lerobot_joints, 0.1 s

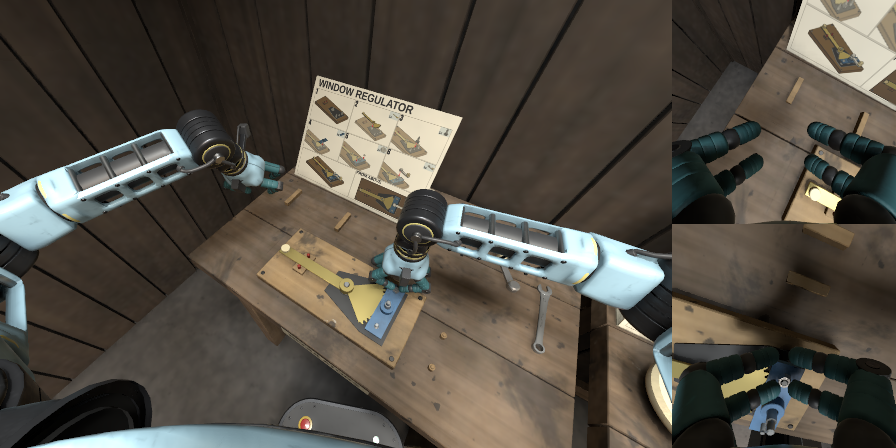R joints 73 33 -88 110 -106 88 -9, 405 -75 849, 0 0 -100, -8 -100 0, 7, tips 19 -12 109, 19 12 109, -19 11 109, -19 -11 109. L joints 69 63 -69 109 -118 72 -39, 562 267 945, 49 -4 -87, 6 -99 8, 40, tips 19 28 112, 19 -28 112, -19 -28 112, -19 28 112. Torso joints 675. Base. Camera 129 14 1370, 62 10 -77, 17 -99 0
{"right_j1.pos": 72.5, "right_j2.pos": 33.4, "right_j3.pos": -88.1, "right_j4.pos": 109.5, "right_j5.pos": -106.4, "right_j6.pos": 87.6, "right_j7.pos": -9.4, "right_grip.pos": 7, "right_thumb_x.pos": 18.6, "right_thumb_y.pos": -11.7, "right_thumb_z.pos": 109.4, "right_index_x.pos": 18.6, "right_index_y.pos": 11.9, "right_index_z.pos": 109.2, "right_middle_x.pos": -18.6, "right_middle_y.pos": 11.3, "right_middle_z.pos": 109.0, "right_ring_x.pos": -18.6, "right_ring_y.pos": -11.2, "right_ring_z.pos": 109.2, "left_j1.pos": 68.7, "left_j2.pos": 62.6, "left_j3.pos": -69.3, "left_j4.pos": 109.0, "left_j5.pos": -118.1, "left_j6.pos": 71.9, "left_j7.pos": -38.7, "left_grip.pos": 36, "left_thumb_x.pos": 18.6, "left_thumb_y.pos": 28.2, "left_thumb_z.pos": 112.5, "left_index_x.pos": 18.6, "left_index_y.pos": -28.3, "left_index_z.pos": 112.5, "left_middle_x.pos": -18.6, "left_middle_y.pos": -28.0, "left_middle_z.pos": 112.3, "left_ring_x.pos": -18.6, "left_ring_y.pos": 28.3, "left_ring_z.pos": 112.5, "t1.pos": 674.8, "forward.pos": 0.0, "left.pos": 0.0, "turn_left.pos": 0.0}

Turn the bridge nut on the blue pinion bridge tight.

{"right_j1.pos": 74.8, "right_j2.pos": 31.5, "right_j3.pos": -90.6, "right_j4.pos": 108.9, "right_j5.pos": -105.2, "right_j6.pos": 86.3, "right_j7.pos": -42.2, "right_grip.pos": 7, "right_thumb_x.pos": 18.6, "right_thumb_y.pos": -11.7, "right_thumb_z.pos": 109.4, "right_index_x.pos": 18.6, "right_index_y.pos": 12.0, "right_index_z.pos": 109.3, "right_middle_x.pos": -18.6, "right_middle_y.pos": 11.5, "right_middle_z.pos": 108.9, "right_ring_x.pos": -18.6, "right_ring_y.pos": -11.3, "right_ring_z.pos": 109.0, "left_j1.pos": 68.7, "left_j2.pos": 62.6, "left_j3.pos": -69.3, "left_j4.pos": 109.0, "left_j5.pos": -118.0, "left_j6.pos": 71.9, "left_j7.pos": -38.7, "left_grip.pos": 36, "left_thumb_x.pos": 18.5, "left_thumb_y.pos": 29.1, "left_thumb_z.pos": 112.2, "left_index_x.pos": 18.6, "left_index_y.pos": -28.2, "left_index_z.pos": 112.6, "left_middle_x.pos": -18.6, "left_middle_y.pos": -28.6, "left_middle_z.pos": 112.6, "left_ring_x.pos": -18.6, "left_ring_y.pos": 28.5, "left_ring_z.pos": 112.4, "t1.pos": 674.9, "forward.pos": 0.1, "left.pos": -0.1, "turn_left.pos": 0.0}
